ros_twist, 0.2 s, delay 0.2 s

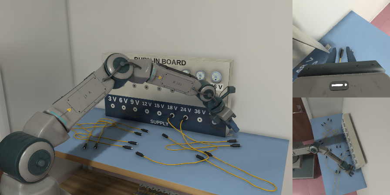R 824 -219 69, 56 -30 -77, -48 -88 0, 32. Base. Camera -253 -696 545, 72 63 -29, 66 -75 -2

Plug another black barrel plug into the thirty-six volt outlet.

twist: {linear: {x: -0.001, y: -0.003, z: -0.001}, angular: {x: 0.00, y: 0.00, z: 0.00}}
gripper: {position: 0.032}
cmd_vel: {linear: {x: 0.000, y: 0.000}, angular: {z: 0.00}}
